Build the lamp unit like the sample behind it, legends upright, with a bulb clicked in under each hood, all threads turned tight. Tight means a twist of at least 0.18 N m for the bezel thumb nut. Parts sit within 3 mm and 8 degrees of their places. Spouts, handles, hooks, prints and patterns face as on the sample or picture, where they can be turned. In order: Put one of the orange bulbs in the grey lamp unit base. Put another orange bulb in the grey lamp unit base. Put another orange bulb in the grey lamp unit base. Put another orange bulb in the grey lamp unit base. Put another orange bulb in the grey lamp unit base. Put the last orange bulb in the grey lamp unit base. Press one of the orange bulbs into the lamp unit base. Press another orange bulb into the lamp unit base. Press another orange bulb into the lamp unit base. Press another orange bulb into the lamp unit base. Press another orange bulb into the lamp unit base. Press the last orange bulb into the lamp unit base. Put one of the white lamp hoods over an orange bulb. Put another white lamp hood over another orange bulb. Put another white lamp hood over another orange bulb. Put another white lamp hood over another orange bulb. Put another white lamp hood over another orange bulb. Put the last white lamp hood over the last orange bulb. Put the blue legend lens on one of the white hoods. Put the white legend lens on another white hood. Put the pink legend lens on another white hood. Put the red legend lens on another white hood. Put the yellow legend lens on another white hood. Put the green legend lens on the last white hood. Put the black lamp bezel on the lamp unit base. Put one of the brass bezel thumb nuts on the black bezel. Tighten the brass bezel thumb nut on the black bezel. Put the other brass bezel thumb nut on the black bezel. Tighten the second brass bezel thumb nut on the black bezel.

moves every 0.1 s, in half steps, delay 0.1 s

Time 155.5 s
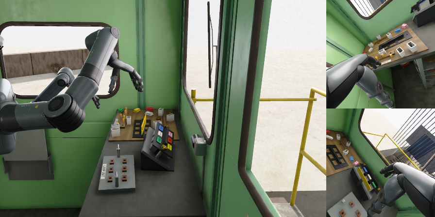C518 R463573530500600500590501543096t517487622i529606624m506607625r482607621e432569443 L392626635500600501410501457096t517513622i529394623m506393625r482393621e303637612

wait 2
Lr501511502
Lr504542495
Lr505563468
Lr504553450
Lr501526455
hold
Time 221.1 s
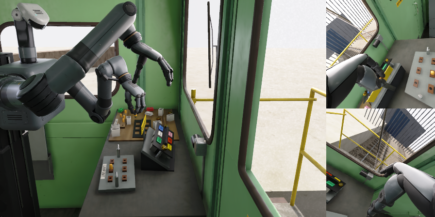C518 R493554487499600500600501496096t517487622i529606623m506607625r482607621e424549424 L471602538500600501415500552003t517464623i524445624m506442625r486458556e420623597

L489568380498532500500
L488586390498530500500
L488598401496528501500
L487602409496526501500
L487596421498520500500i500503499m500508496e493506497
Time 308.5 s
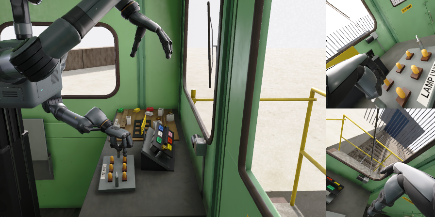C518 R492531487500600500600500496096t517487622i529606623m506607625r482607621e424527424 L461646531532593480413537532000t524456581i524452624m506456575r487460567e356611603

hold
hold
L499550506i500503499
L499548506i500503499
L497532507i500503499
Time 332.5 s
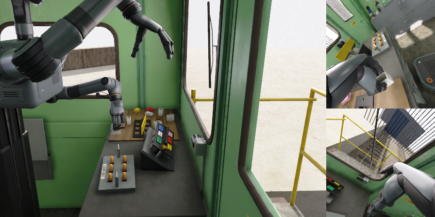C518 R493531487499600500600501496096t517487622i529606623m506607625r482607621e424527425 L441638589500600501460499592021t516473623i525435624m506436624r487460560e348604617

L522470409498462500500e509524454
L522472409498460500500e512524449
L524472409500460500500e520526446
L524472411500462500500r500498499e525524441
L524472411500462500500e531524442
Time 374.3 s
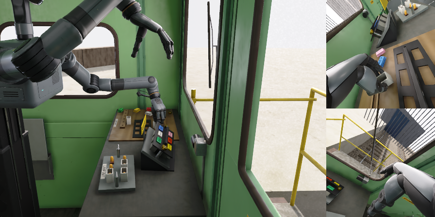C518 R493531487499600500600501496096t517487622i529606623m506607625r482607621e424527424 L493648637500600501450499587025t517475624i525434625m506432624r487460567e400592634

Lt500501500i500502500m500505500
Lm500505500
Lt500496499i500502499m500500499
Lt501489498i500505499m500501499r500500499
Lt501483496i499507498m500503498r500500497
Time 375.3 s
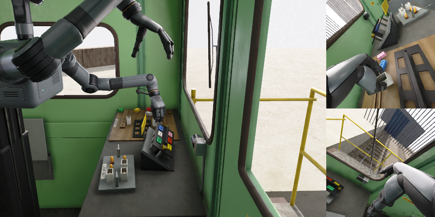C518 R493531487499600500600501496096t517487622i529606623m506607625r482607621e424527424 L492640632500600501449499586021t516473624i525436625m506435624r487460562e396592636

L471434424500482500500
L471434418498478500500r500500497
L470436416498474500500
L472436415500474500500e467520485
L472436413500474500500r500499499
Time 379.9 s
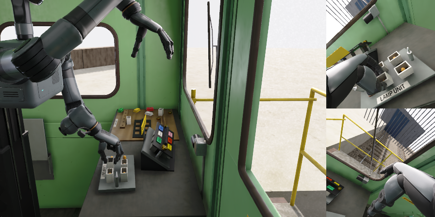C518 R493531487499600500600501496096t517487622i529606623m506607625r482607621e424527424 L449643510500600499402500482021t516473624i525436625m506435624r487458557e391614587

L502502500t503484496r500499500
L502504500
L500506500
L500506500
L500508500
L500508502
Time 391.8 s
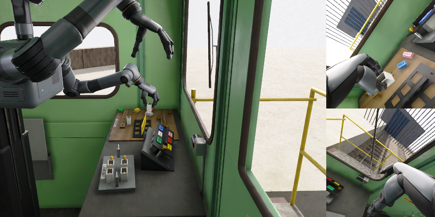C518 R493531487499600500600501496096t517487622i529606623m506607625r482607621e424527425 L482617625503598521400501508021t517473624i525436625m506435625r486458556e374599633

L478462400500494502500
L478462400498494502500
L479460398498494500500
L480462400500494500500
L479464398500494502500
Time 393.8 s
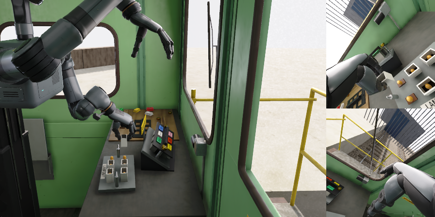C518 R493531487499600500600501496096t517487622i529606623m506607625r482607621e424527425 L461630529497598521401500486021t517473624i525436625m506435625r486458556e394614587

L497536496
L500520502
L500512502
L500508500
L500504500
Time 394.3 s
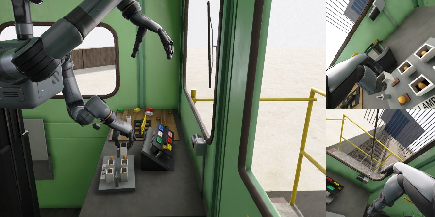C518 R493531487499600500600501496096t517487622i529606623m506607625r482607621e424527424 L460636528497598521401500486021t517473624i525436625m506435625r486458556e392614588

hold
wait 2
L500500502
L502504502500498498500
L502504500498496498500
L502506500
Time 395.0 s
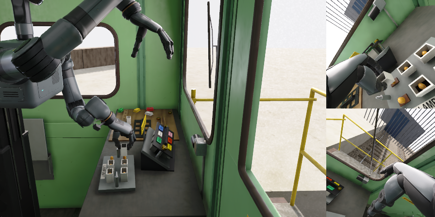C518 R493531487499600500600501496096t517487622i529606623m506607625r482607621e424527424 L461637529498598520401501485021t517473624i525436625m506435625r486458556e392614589

L500512500
L500518500e501498508
L500522500
L500524502
L498520500
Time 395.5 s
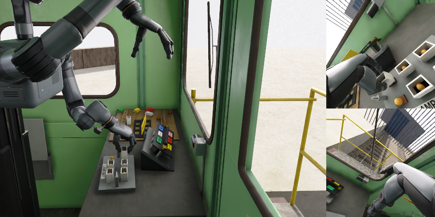C518 R493531487499600500600501496096t517487622i529606623m506607625r482607621e424527424 L461641529498598520401501484021t517473624i525436625m506435625r486458556e391614590

L498514500
hold
L500502500
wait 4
L500498498
hold
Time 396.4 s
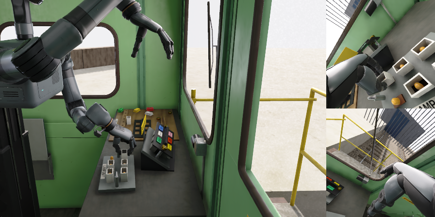C518 R493531487499600500600501496096t517487622i529606623m506607625r482607621e424527424 L461643529498598520401501484021t517473624i525436625m506435625r486458556e391614590

hold
L500500500
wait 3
L500504500
L500506500
L500508502
L500508502
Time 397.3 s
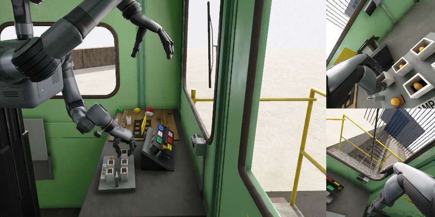C518 R493531487499600500600501496096t517487622i529606623m506607625r482607621e424527424 L461644528498598520401501484021t517473624i525436625m506435625r486458556e391614590

L500510500
L498510500
L498510500
L500506500
hold
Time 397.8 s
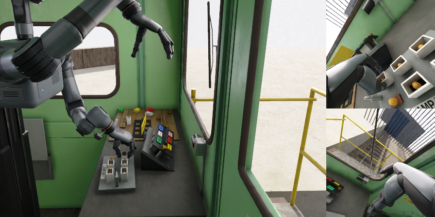C518 R493531487499600500600501496096t517487622i529606623m506607625r482607621e424527424 L461646529498598520401501484021t516473624i525436625m506435624r486458556e390614590

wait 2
Lt501491498i500505499m500504499
Lt500499500i500500501m500501500
Lt500501500i500499500m500499500
Lt500501500i500498500m500498500
Lt500502500i500498499m500497500
Lt500502500i500497500m500497500
Lt501506500i501493500m500494500r500501504
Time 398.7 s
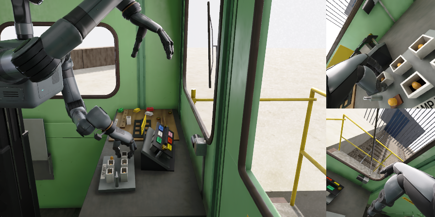C518 R493531487499600500600501496096t517487622i529606623m506607625r482607621e424527424 L461647528498598520401501484025t516475624i525434625m506433625r486458556e390614590

L500500500t501504500r500502506
Lr500503507
Lr500501506
Lr500500505
hold
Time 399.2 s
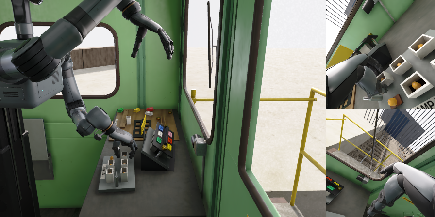C518 R493531487499600500600501496096t517487622i529606623m506607625r482607621e424527424 L461647528498598520401501484036t517480624i526427625m506427625r487461563e390614590

L500488500
L500470500
L500444500
L498420500
L498402502e528496483
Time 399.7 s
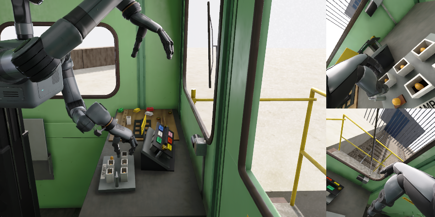C518 R493531487499600500600501496096t517487622i529606623m506607625r482607621e424527424 L461638528498598520401501484036t517480624i526427625m506427625r487460567e392614588

L500392502498500498500e535492478
L503390508496500499500e536490474
L507390517e515494455
L515408540496500501500e493498455
L522438573496500501500e490502489
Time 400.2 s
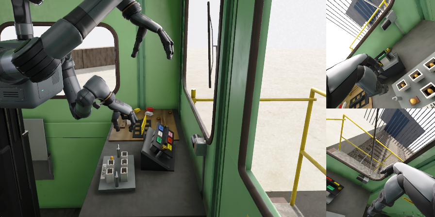C518 R493531487499600500600501496096t517487622i529606623m506607625r482607621e424527424 L462612530499598517401502485036t517480624i526427625m506427625r487460567e397612582

L528462599496500499500e495504529
L530478611
L526488613498500500500
L520494612496500501500
L514502611496500499500e469504558
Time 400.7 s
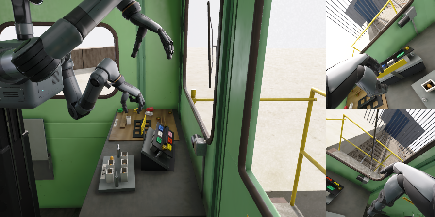C518 R493531487499600500600501496096t517487622i529606623m506607625r482607621e424527424 L469602555498599513401500485036t517480624i526427625m506427625r487460567e395613588

L509516608498498498500e458500568
L503530609498498498500e445500562
L499538608496500499500e433500549
L495542606496500499500
L491544605496500499500
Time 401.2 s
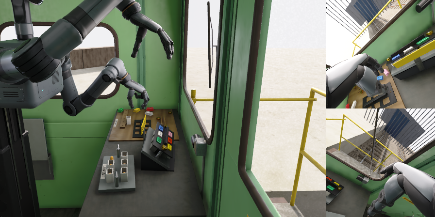C518 R493531487499600500600501496096t517487622i529606623m506607625r482607621e424527424 L471608587499600509401500485036t517480624i526427625m506427625r487460567e378614604

L484544602496500499500
L480544601
L476546601498498498500
L472546602496498499500
L468546600496500499500
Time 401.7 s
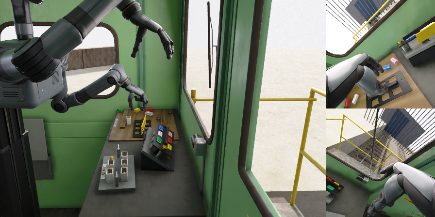C518 R493531487499600500600501496096t517487622i529606623m506607625r482607621e424527424 L467619612499600506401500485036t517480624i526427625m506427625r487460567e364612609

L463544597496500499500
L459544596e449476520
L456544594496500501500e449474524
L453544589e458476519
L455540582498500498500
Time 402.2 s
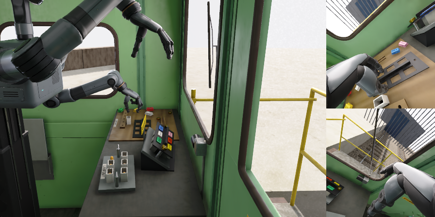C518 R493531487499600500600501496096t517487622i529606623m506607625r482607621e424527424 L456632641500600501401500485036t517480624i526427625m506427625r487460567e348605614

L460534567
L469524548
L480514529
L492506511
hold
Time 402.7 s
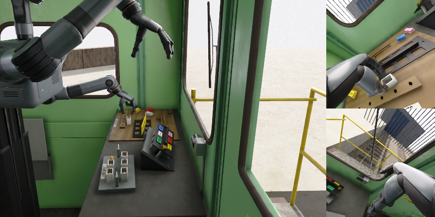C518 R493531487499600500600501496096t517487622i529606623m506607625r482607621e424527424 L448639654501600500401501485036t517480624i526427625m506427625r487460567e343602616

hold
hold
L505506495t500501500i500499500m500498500
L509514491
L509520491
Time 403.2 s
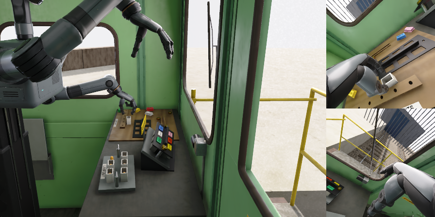C518 R493531487499600500600501496096t517487622i529606623m506607625r482607621e424527424 L448640653500600500401500485038t517480624i526426625m506426625r487460567e344603615

L505524493
L504524497
L500524500
L500518500
L500514500
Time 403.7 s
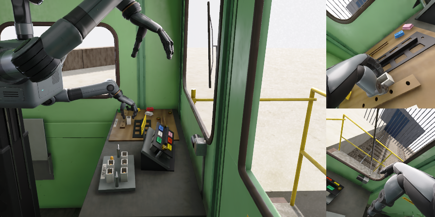C518 R493531487499600500600501496096t517487622i529606623m506607625r482607621e424527424 L449646653500600500401500485038t517481624i526426625m506425625r487460567e344604613

hold
hold
hold
Lt500494500i499507500m500506500
hold
Lt500494500i499508500m500506500
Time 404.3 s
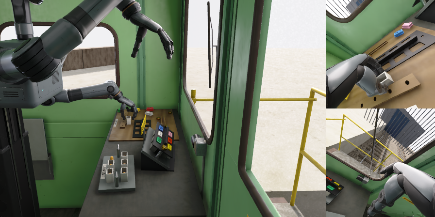C518 R493531487499600500600501496096t517487622i529606623m506607625r482607621e424527424 L449647653500600500401500485030t517477624i526431625m506429625r487460567e344604613

Lt500495500i499508500m500506500
Lt500495500i499508500m500506500
Lt500500499i500503499m500506500
Lt500497499i500505498m500501499
Lt501491498i499507498m500503498r500500499
